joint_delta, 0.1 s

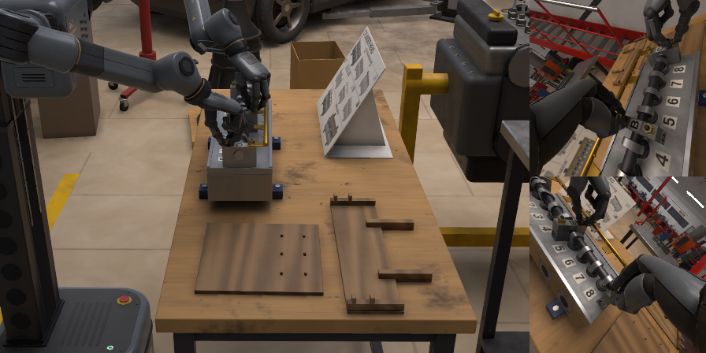R joints 92 105 -110 135 61 -29 41, 518 -270 184, 6 2 -100, 91 40 6, 4, tips 16 37 123, 24 57 124, 6 57 124, -14 42 56. L joints 100 49 -103 111 57 -35 64, 577 -61 188, 6 -4 -100, -74 66 -7, 5, tips 17 -36 122, 24 -57 125, 6 -57 124, -14 -42 57. Torso joints 671. Base. Camera 618 -1826 865, 0 89 -45, 100 1 0

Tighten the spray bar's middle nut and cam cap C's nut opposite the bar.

R467494512522338437734496t502512496i500494498m500494497r500500501 L528503476479641589297495t500487496i499508497m500507496r500500500 B500500500
